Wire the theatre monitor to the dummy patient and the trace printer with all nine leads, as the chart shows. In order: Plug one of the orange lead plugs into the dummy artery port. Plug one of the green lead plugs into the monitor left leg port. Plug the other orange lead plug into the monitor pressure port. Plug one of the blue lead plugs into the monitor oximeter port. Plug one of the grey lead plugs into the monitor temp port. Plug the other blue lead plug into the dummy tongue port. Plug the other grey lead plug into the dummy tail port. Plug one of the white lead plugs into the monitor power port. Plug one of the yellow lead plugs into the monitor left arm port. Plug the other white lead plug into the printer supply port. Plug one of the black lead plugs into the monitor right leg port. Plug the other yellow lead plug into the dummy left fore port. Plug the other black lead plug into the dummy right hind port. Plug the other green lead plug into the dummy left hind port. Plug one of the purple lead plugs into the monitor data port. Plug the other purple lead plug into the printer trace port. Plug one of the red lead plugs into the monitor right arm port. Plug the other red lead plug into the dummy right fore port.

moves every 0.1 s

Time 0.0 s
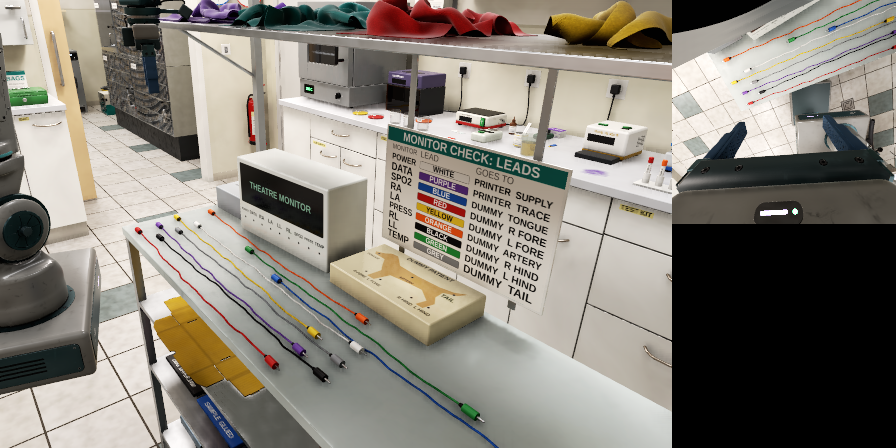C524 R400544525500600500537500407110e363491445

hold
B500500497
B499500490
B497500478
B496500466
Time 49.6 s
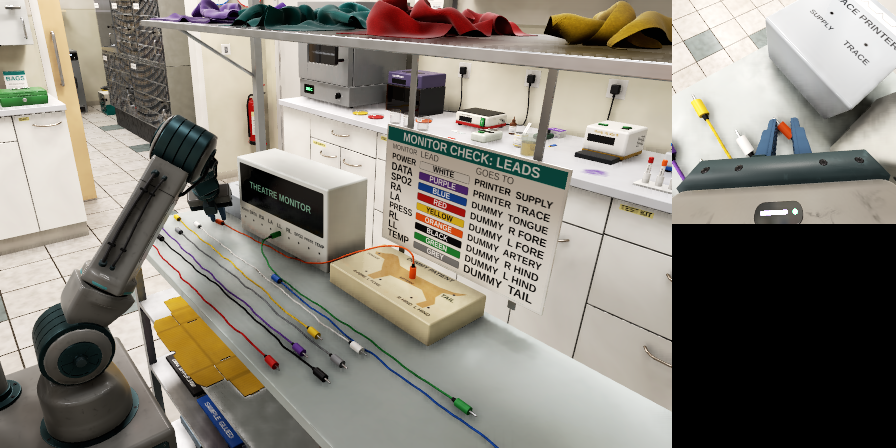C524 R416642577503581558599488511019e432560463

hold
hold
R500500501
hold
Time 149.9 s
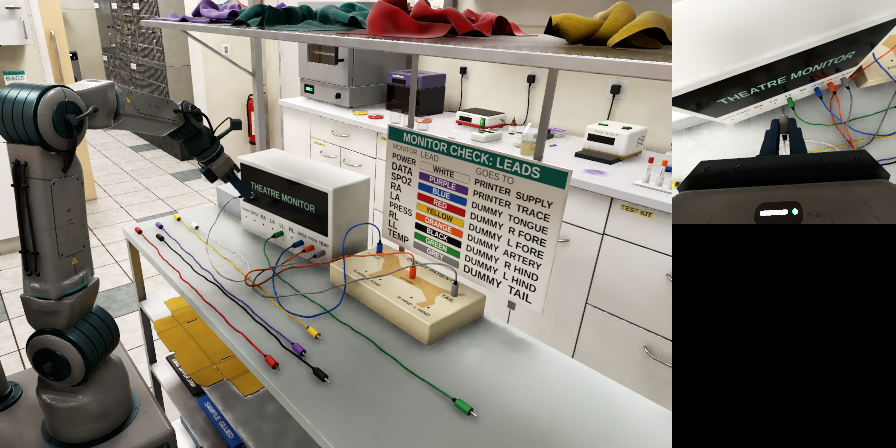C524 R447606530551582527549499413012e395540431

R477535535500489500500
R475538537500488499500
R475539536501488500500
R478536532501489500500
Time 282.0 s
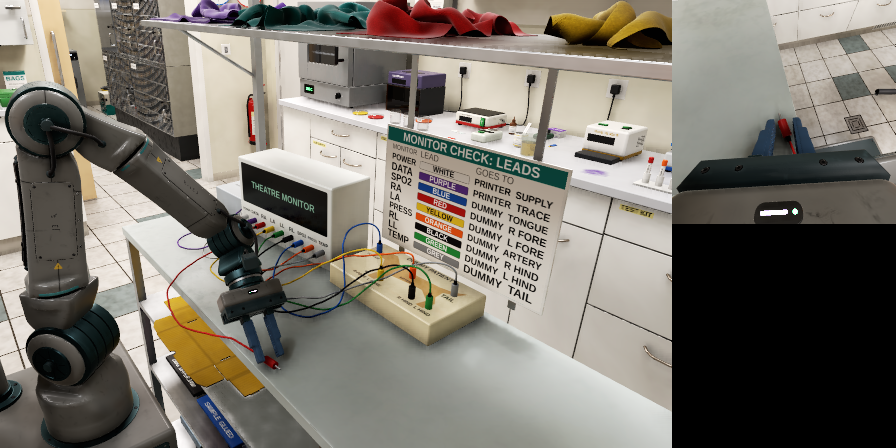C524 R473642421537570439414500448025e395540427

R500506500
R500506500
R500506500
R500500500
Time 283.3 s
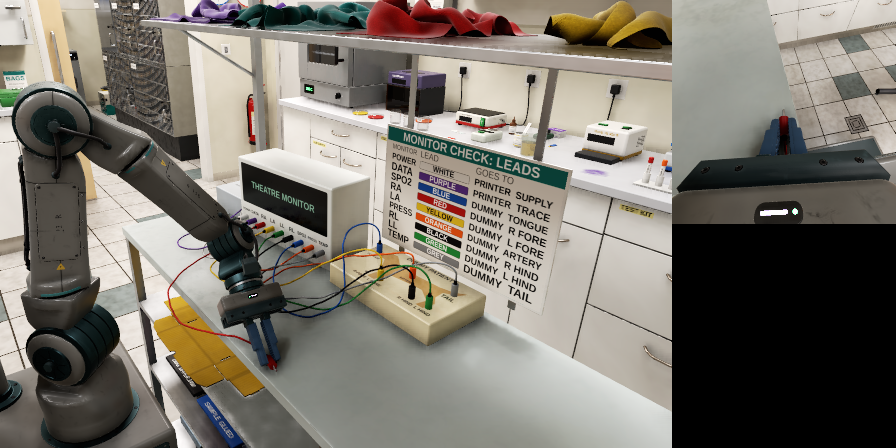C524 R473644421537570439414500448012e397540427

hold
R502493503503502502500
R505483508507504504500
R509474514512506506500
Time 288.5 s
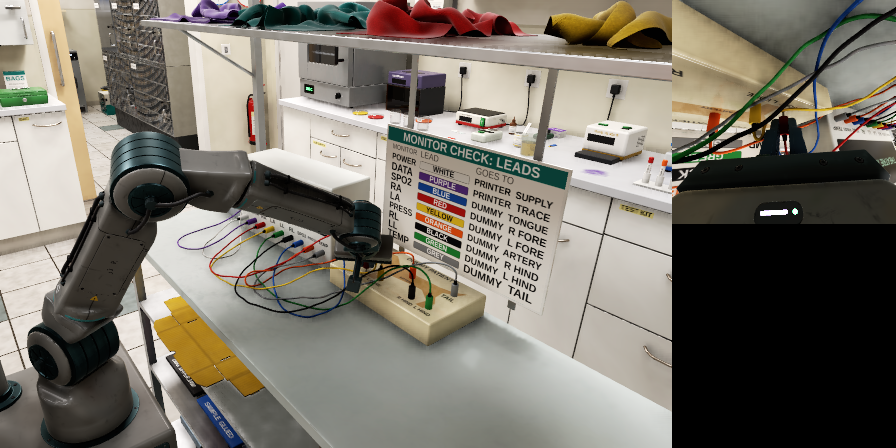C524 R517628484511569572401500516012e437555406

R501509501
R501509501
R501510501
R501512501
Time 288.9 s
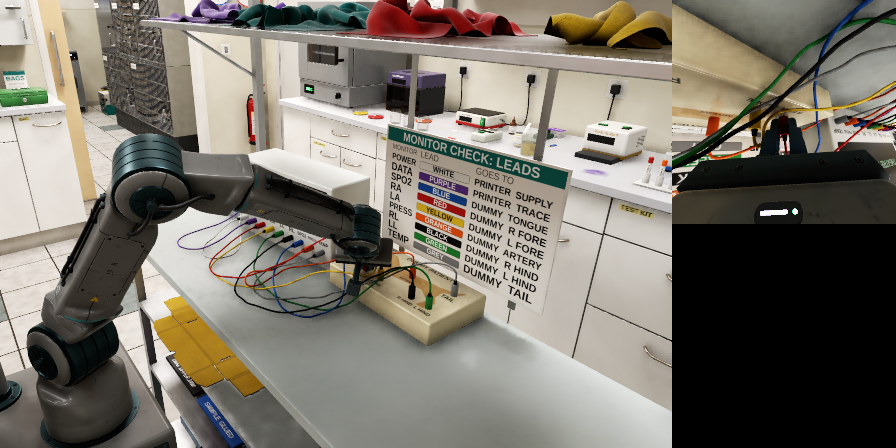C524 R517630484512569572401500516012e438555406

R501513501
R501512501
R501501501500500500500
R501501501499500501500
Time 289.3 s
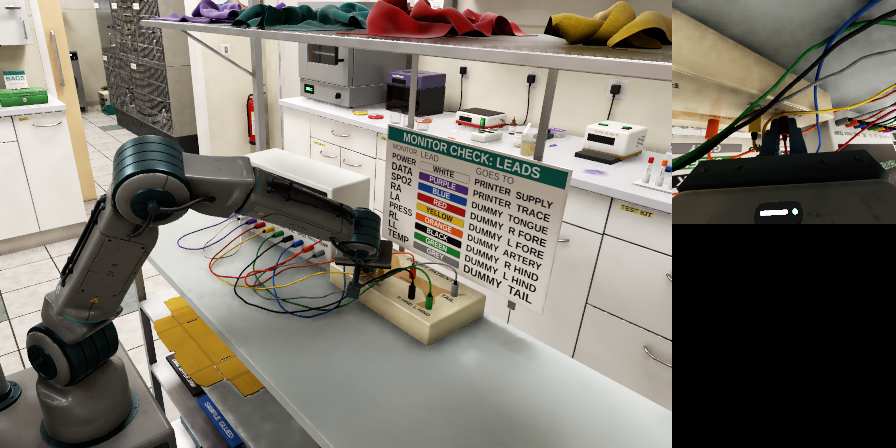C524 R517631484512568572401501515012e438555405

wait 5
R501502501
R501503501
hold
hold
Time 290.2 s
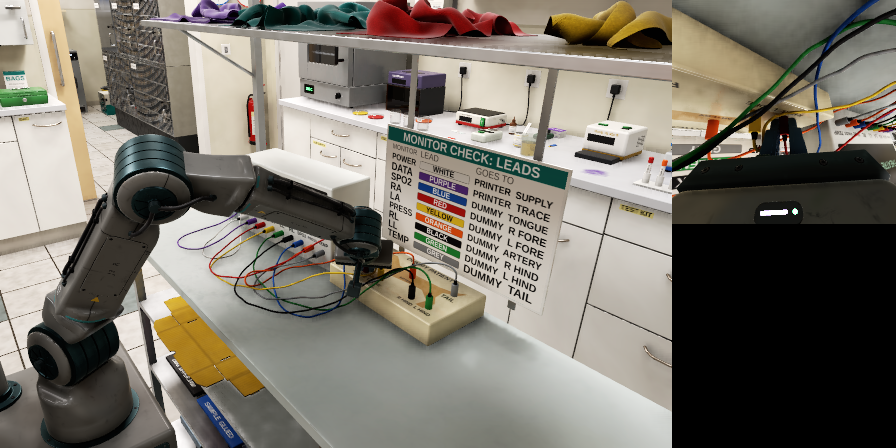C524 R517631484511569572401500515012e438555406

R501501501499500500500
R501499501
hold
hold
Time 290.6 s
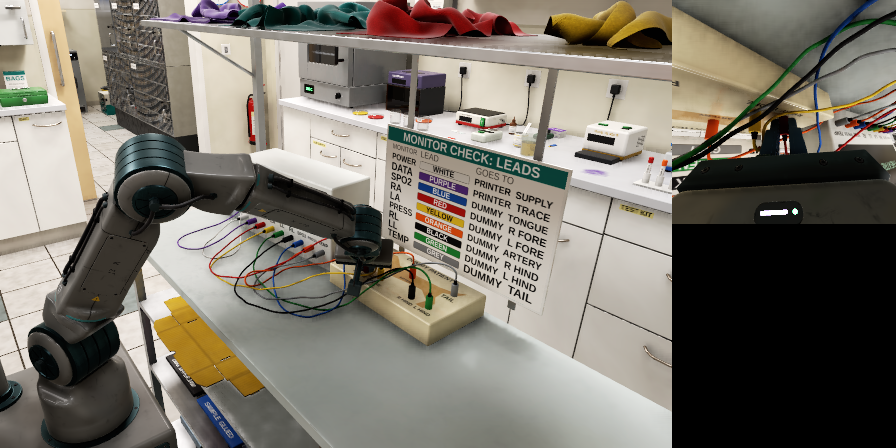C524 R517631484511570571401500515012e438555407

R500499501501500499510
hold
R501499500
R501500500500500500500
R501499498
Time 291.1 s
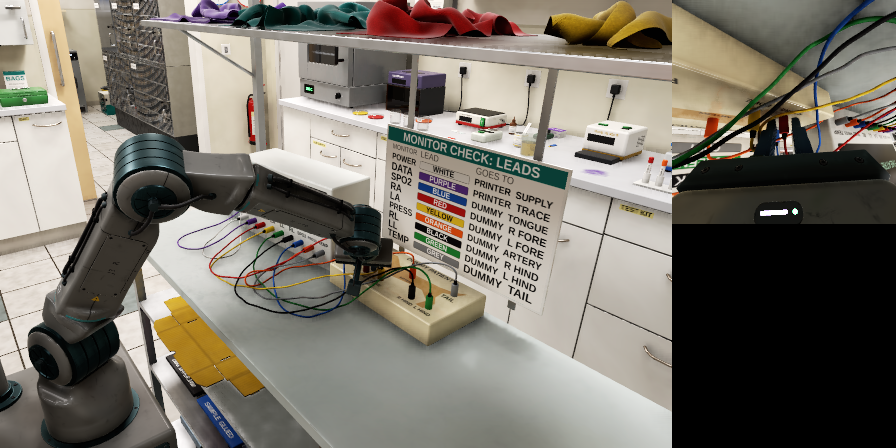C524 R517630485511569571401500515022e438555406

R499492492
R497484483
R489477474498500500500
R481473470496500501500
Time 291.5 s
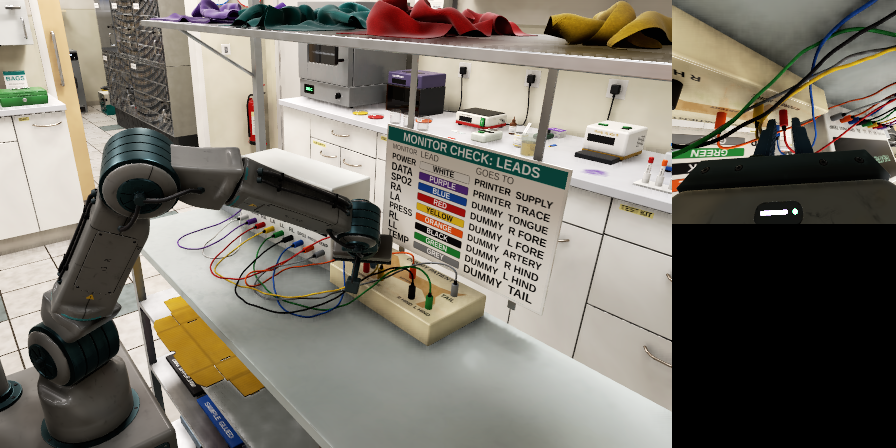C524 R516625479511570571401500515022e433552406

R476466475493500501500
R477460482491500502523
R482459490488500502500
R488461494487500502500
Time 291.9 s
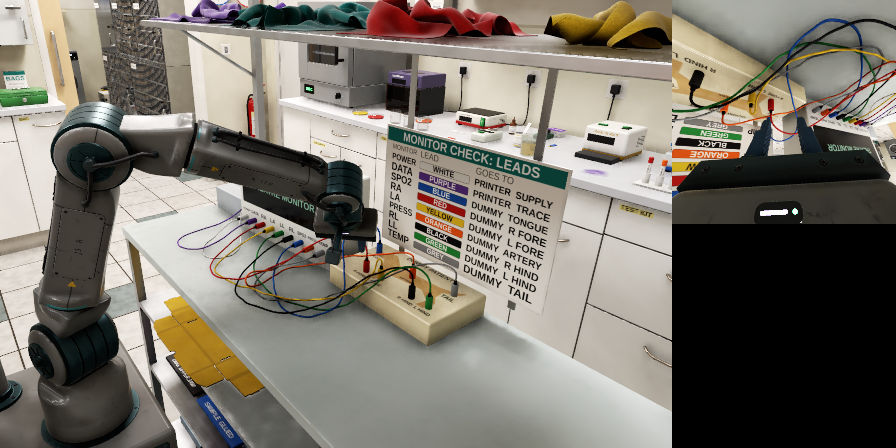C524 R507610470510578562401501516045e418545412

R492469497488499502500
R495478498491500502500
R498488499495500502500
hold
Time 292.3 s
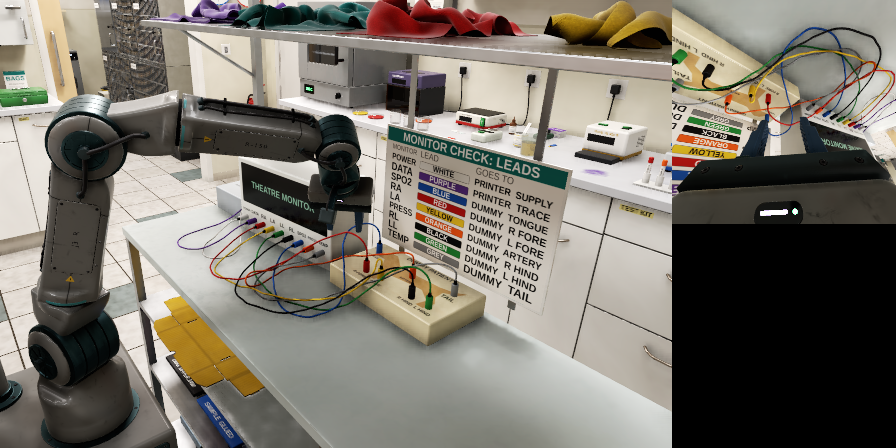C524 R505600470508585551401500516045e415543416

hold
hold
R499500500
hold
hold
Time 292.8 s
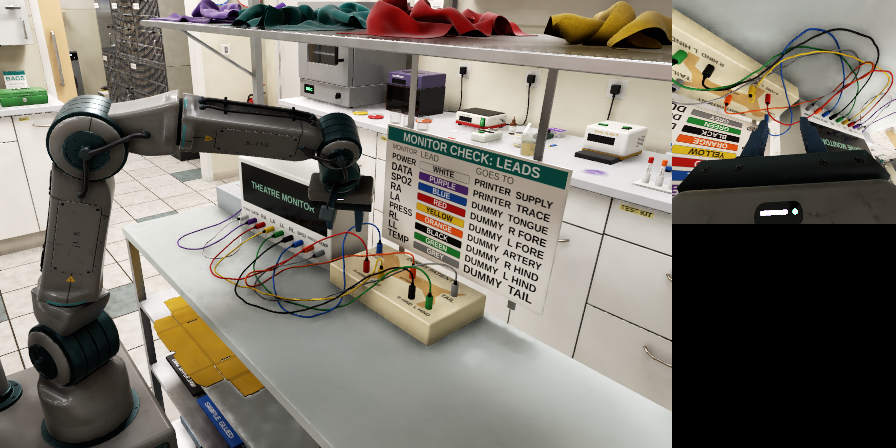C524 R505600469508585551401500516045e415544416

hold
hold
hold
hold
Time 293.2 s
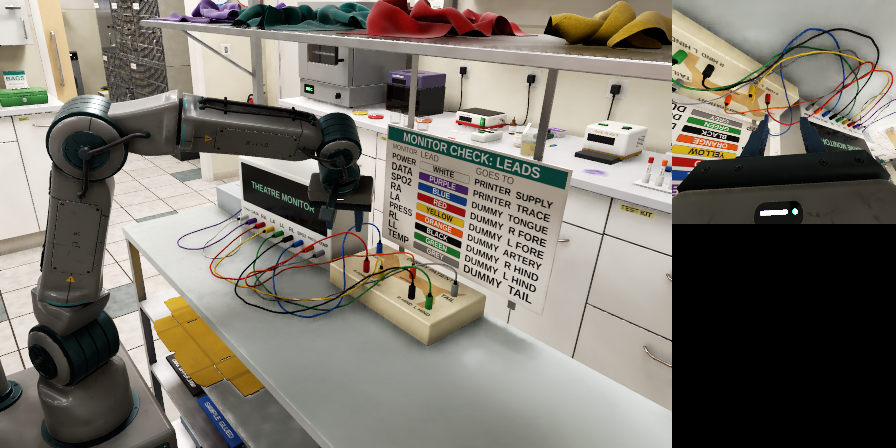C524 R505600469508585551401500516045e415544416

hold
hold
hold
hold
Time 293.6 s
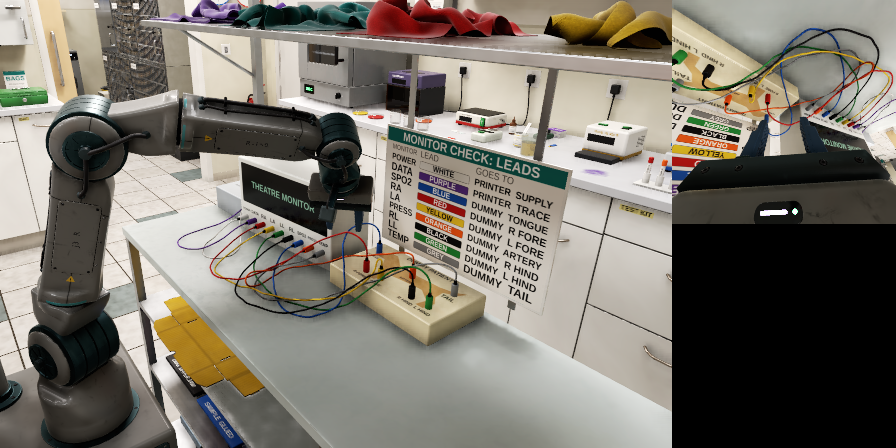C524 R505600469508585551401500516045e415544416

done
